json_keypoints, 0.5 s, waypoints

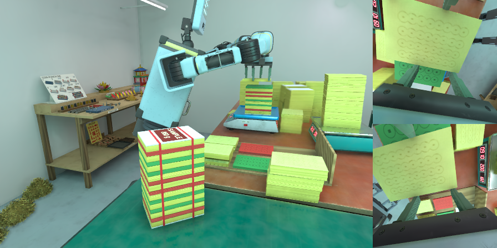R 508 -50 341, 0 -3 -100, 94 -33 1, 76. L 499 87 338, 0 2 -100, -95 33 0, 75. Base. Camera 100 -1427 464, -2 96 -27, 100 1 -2
{"right": {"points": [509.0, -46.3, 460.5, 463.2, -34.8, 340.2, 553.7, -66.1, 340.9]}, "left": {"points": [498.8, 84.1, 458.3, 454.5, 102.2, 338.4, 544.2, 71.3, 338.2]}, "base": [0.0, 0.0, 0.000]}

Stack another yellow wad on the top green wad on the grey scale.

{"right": {"points": [549.8, 28.0, 441.8, 504.4, 40.1, 321.4, 595.4, 9.4, 322.3]}, "left": {"points": [539.5, 156.7, 439.0, 495.0, 173.2, 319.0, 585.1, 142.9, 319.0]}, "base": [-0.1, 0.0, 0.000]}
